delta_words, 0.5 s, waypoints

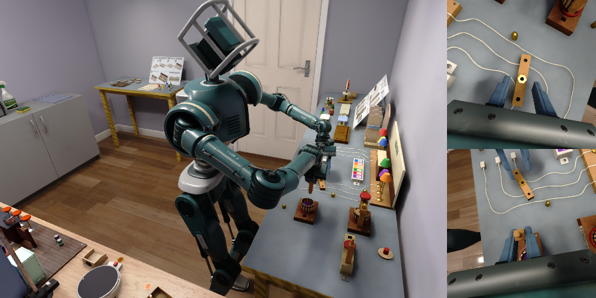R 322 656 905, 23 85 47, 90 0 -43, 15. L 420 725 1062, -8 85 -52, -99 0 17, 42. Base. Camera 777, -3 48 88, 100 6 0

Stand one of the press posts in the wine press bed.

R left 17 down 21 near 7 tipaway 0 close 15 L right 0 B500500500
